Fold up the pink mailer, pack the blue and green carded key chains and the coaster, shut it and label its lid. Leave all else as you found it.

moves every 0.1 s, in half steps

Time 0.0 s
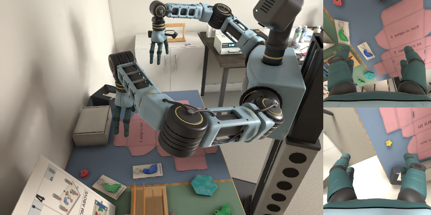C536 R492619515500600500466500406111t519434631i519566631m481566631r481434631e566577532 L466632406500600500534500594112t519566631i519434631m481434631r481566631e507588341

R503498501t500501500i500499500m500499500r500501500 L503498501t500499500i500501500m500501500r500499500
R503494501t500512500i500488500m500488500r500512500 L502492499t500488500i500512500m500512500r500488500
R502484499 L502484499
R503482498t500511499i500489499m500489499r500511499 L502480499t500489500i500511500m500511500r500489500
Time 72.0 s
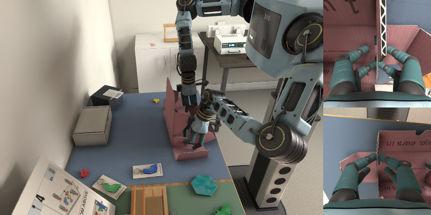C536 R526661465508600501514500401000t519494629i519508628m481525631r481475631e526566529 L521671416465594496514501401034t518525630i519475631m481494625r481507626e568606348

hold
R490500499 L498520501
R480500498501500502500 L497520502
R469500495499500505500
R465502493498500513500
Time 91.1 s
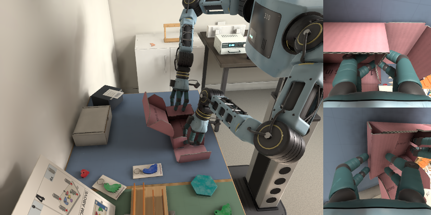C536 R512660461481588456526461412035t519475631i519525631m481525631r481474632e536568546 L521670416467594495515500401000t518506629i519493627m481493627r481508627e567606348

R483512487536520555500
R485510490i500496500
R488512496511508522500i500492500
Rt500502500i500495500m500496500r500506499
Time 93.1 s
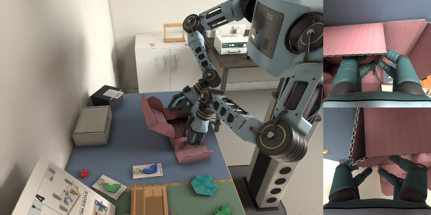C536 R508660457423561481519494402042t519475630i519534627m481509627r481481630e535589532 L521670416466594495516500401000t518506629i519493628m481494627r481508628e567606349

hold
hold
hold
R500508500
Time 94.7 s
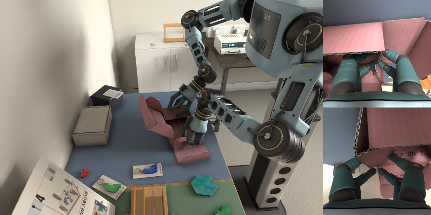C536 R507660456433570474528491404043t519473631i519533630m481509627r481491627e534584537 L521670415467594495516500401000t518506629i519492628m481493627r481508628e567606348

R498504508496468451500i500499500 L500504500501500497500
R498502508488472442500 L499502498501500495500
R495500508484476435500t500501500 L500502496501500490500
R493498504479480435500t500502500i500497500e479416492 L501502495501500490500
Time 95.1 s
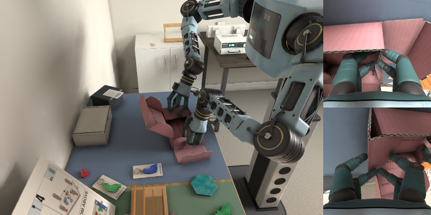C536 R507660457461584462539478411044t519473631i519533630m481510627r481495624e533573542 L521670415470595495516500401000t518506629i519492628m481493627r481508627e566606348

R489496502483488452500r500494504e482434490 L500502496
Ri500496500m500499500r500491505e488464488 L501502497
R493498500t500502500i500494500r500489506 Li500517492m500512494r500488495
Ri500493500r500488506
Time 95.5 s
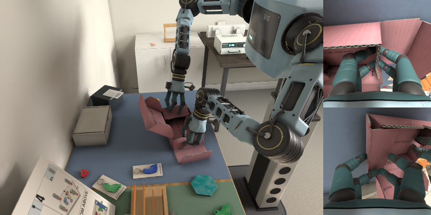C536 R506660457481587454538463415041t519472632i519530631m481511627r481496624e531565540 L521670415472596496516500401000t518506629i519492628m481493627r481508627e566606348

Rt500504499r500487506
R500502500500500500500t500505499r500486507
Rt500506499r500485507
Rr500484507
Rt499507499r500483507
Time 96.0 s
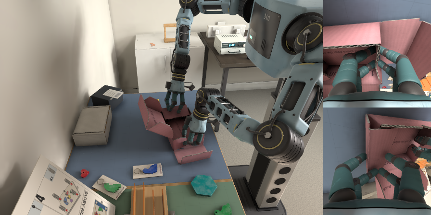C536 R506659457481587454538463415037t519471632i519525631m481510627r481495625e531564541 L521670415472596496516500401000t518506629i519492628m481493627r481508628e566605348

R501496502499502498500t499501499i500506500m500514502r500465506
R504486502495504496500t499500498m500517503r500457505e510502517
R505480504495506496500i500506500m500517503r500451504e516504526
R505486504m500511502r500451501e512510516
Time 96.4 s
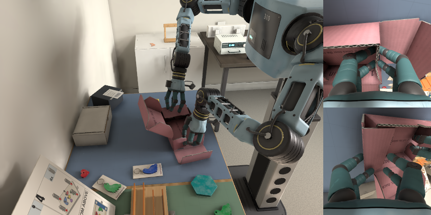C536 R507657457481586452537461416049t518464631i519530631m481524630r481483628e533564543 L521670415472596496516500401000t518506629i519492628m481493627r481508628e566606348

R504494502m500507501r500453499 Li501518491r501489495
R504498500t500504499i500499500m500499500r500476503
R503500498t500509499i500491499m500490499r500502502
R503500498t500518497i500479495m500478494r500518497
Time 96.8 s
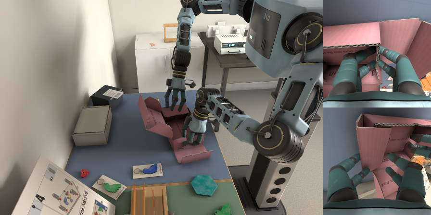C536 R507656457481586452536461415053t518460631i519529630m481527630r481475629e534565544 L521670415472596496516500401000t518506629i519492628m481493627r481508628e566605348

Rt500527495i500469489m500469488r500530489
Rt500520496i500477491m500477490r500523491
Rt500512498i500489497m500489497r500512497
R503500498t500502501i500504504m500498502r500503502 Li501517491m501511495r501489495
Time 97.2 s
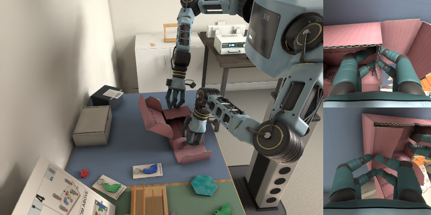C536 R507656457481586452535461415005t518482628i519503623m481506625r481495625e533565544 L521670415472596496516500401000t518506629i519493628m481493627r481508628e566605348

Rt500498502i500511507m500502504r500498504
Rt500499501i500509506m500501502r500500502
Rt500500501m500501502r500499502
Rt500499501m500501501r500499501
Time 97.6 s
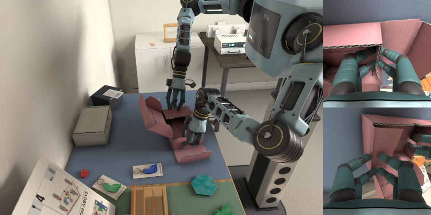C536 R507656457482586452535461415015t518480629i519512629m481509629r481493628e533565544 L521670415472596496516500401000t518506629i519492628m481493628r481508628e566605348

Rt500494500i500506499m500511503r500489503
Rt500490500m500510502r500490502
Rt500489498i500506498m500510501r500490501 Lt500488494i501518490m501511494r501489495
Rt500496499i500506499m500509500r500490501
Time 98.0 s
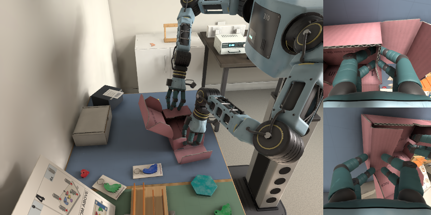C536 R507656456481586452535461415029t518471629i519517628m481518631r481487629e533565544 L521670415472596496516500401000t518506629i519493628m481493628r481508628e566605348

Rt500503500i500509500m500509500r500489502
Rt500506501i500508501r500486503
Rr500486503
Rt500506500r500486503
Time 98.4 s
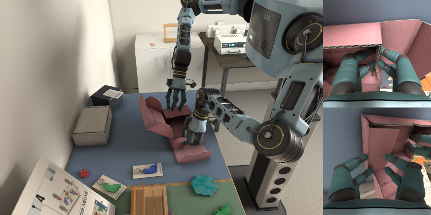C536 R508656457481586452535461415036t518472630i519525628m481526631r481484629e533565544 L521670415472596496516500401000t518506629i519493628m481493627r481508628e566605348

Rt500509499r500486503
Rt500512498r500486503
Rt500513497
Rt500513497
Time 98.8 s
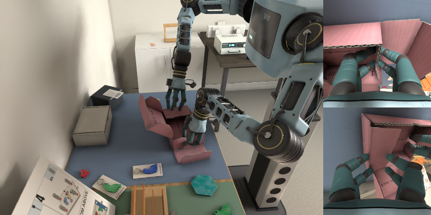C536 R507656457481586452536461415033t518477630i519526628m481527631r481484629e533565544 L521670415472596496516500401000t518506629i519493628m481493627r481508628e566605348

Rt500511496
Rt500496500r500491502
Rt500487502
R502500496499500498500t500481502
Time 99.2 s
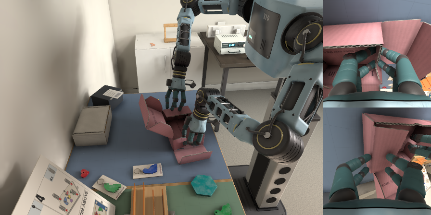C536 R507656457481586452535461415033t518477629i519526629m481527631r481473632e533565544 L521670415472596495516500401000t518506629i519493628m481493627r481508628e566605348

R502508499495500496500t500490501 Li501518490m501511495r501490495
R502516499t500502500e504518502
R502522496501502502500t500508499i500501499r500501499e505534501
R502522492513506513500t500508499e504546495
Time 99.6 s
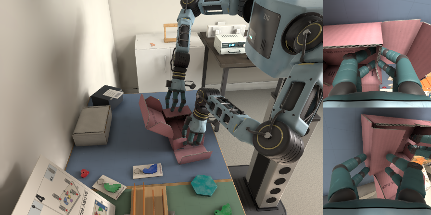C536 R507658456483585451535459416039t518472630i519527628m481527631r481473631e534567544 L521670415472596496516500401000t518506629i519493628m481493628r481508628e566605348

R497524488529514532500
R493518485534518545500
R492510486525516541500t500502500i500499500
Ri500498501
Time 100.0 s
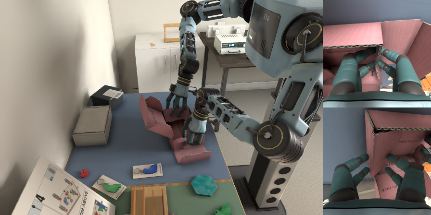C536 R507662455464587466534479408036t518476629i519528628m481527631r481474630e533576540 L521670415472596496516500401000t518506629i519493628m481493628r481508628e566606348

R495498496t500503501i500497502 Li501518490m501511495r501490496
Ri500496502
R500500500501502502500i500496502r500499501
Rt500503499i500497501
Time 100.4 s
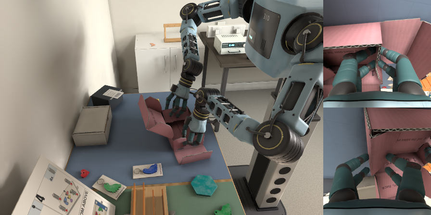C536 R506661455459586468533482407033t518476630i519526630m481527631r481474631e533578539 L521670415472596495516500401000t518506629i519493628m481494628r481508628e566606348

Rt500503498i500498499
hold
R499500498499500503500t500498501i500502501m500496500r500505500 Li501519490m501510495r501489496
R492504495501502518500t500497502i500503502m500488501r500513500
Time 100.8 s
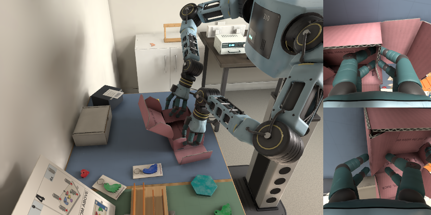C536 R506661455458585469533482407034t518475630i519526630m481525631r481475631e533578539 L521670415472596496516500401000t518506629i519493628m481494628r481508628e566606348

R484510493507506538500m500488500
R481516493508510551500t500500501i500499500m500497499r500502499
R482516494507514557500t500505499i500492498m500498498r500506497
R486514497503516552500t500509497i500486496m500494496r500510495
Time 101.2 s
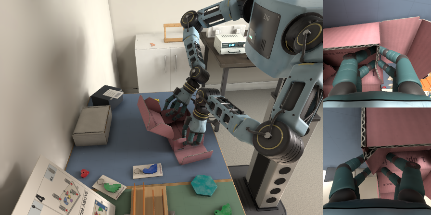C536 R502664454436573475531494405032t518477631i519525630m481517630r481480631e534585535 L521670415472596495517500401000t518506629i519493628m481493628r481508628e566606348

R490510499503514543500t500509497i500485496m500491496r500513495
R492508502503510531500
R495506503501506521500t500506499i500489498m500493498r500513496 Li501519489m501511495r501489495
R494506506
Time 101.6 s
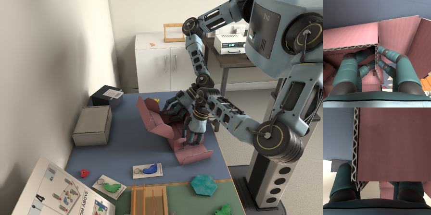C536 R501664454424561479526500403019t518483629i519519629m481508627r481485629e536592532 L520670415472596495517500401000t518506629i519493628m481493628r481508628e566606348

R495506508r500510497e498500497
R495508508
R494508506i500489497
R494510506t500502500
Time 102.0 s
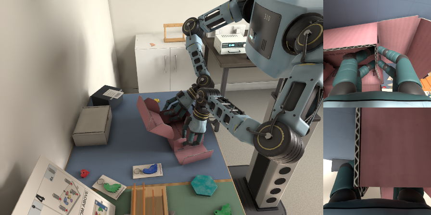C536 R500665455423560479526500403018t518485629i519519629m481508627r481487629e536592531 L521670414472596496517500401000t518506629i519493628m481493628r481508628e566606348

R495514503m500497499
hold
hold
hold
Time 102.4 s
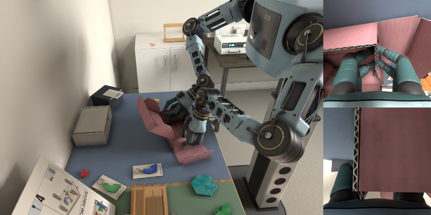C536 R500665455423560479526500403017t518484629i519518629m481508627r481487629e536593531 L521670414472596495517500401000t518506629i519493628m481493628r481508628e566606348

Ri500491498 L501504502501502497500
hold
Rt500501500i500503499m500502499r500498499
Rt500501500i500502499
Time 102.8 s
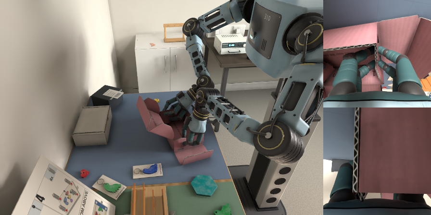C536 R500666455423560479526500403019t518484629i519519628m481509626r481486629e536593531 L520670415473596496516500401000t518506629i519493628m481493628r481508628e566606348

Rt500501500i500502499m500502499r500498499
Ri500503500m500502500r500497500
Ri500504500m500502500r500496501
Ri500504500m500502499r500495501
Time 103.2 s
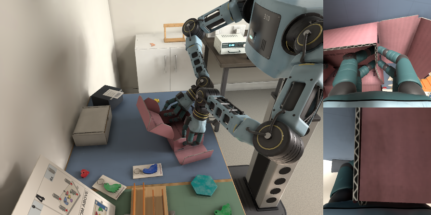C536 R500666455423560479526500403023t518485629i519524628m481513626r481483629e536593531 L520670415473596496516500401000t518506629i519493628m481493628r481508628e566606348

Ri500505501m500502500
Li501519488m501511494r501490495
R501502502
Ri500501500m500503500 Li501519488m501511494r501490495
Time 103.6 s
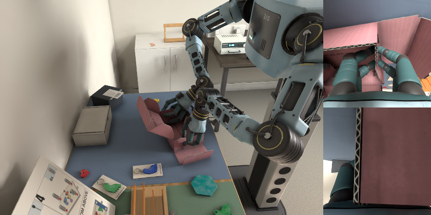C536 R500666455423560480526500403027t518485629i519529629m481514626r481480629e536593531 L520670415473596496516500401000t518506629i519493628m481493628r481508628e566606348

Ri500501499 Li501519489m501511495r501490496
Ri500502499m500502499 Li501519489m501511495r501490496
Ri500501499m500503500 Li501519489m501511495r501490496
Rm500504500 Li501519489m501511494r501489495
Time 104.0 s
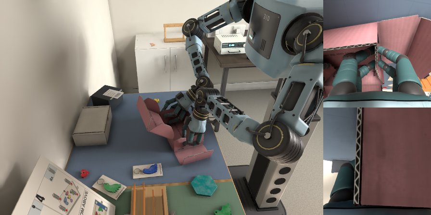C536 R500667455423560480526500403029t518485629i519531628m481517626r481480629e536593531 L520670415473596496516500401000t518506629i519493628m481493628r481508628e566606348

Ri500498500m500504501 Li501519489m501511494r501489495
R501496502500498500500i500496500m500504501 Li501519489m501511494r501489495
R501484502500492500500i500497501m500504501 Li501519489m501511495r501489496
R498478501500488500500m500504500 Li501519489m501511495r501489496
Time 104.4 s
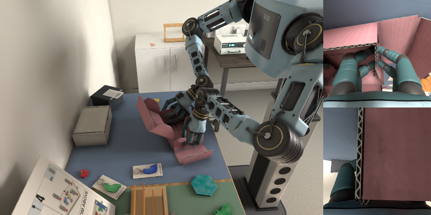C536 R500665455423560478528500404029t518485629i519530629m481522627r481480629e536592531 L520670415473596496516500401000t518506629i519493628m481493628r481508628e566606348

R490480499i500497501m500504500 Li501519489m501511495r501489496
R484490496i500496500m500504500 Li501519489m501511494r501489495
R478496495i500495499m500504500 Li501519489m501511494r501490495
R480498494i500496499 Li501519489m501511494r501490495
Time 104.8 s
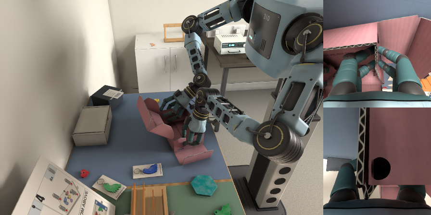C536 R497664454424560475531500405027t518485629i519529629m481526627r481480629e535590533 L520670415473596496516500401000t518506629i519493628m481493628r481508628e566605348

Ri500497499 Li501519489m501511494r501490495
Ri500498499 Li501519489m501511494r501490495
Ri500499499 Li501519489m501511495r501490496
Ri500500499 Li501519489m501511495r501489496
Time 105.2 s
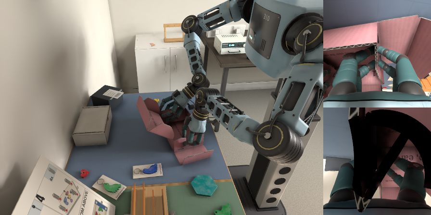C536 R496663454424560475531500405027t518485629i519529628m481528627r481480629e535590532 L520670415473596496516500401000t518506629i519493628m481493628r481508628e566605348

R500500500 Li501519489m501511495r501489496
Li501519489m501511494r501489495
Ri500500501 Li501519489m501511494r501489495
R503500501t500501502i500503504m500495505r500506502 Li501519489m501511494r501490495
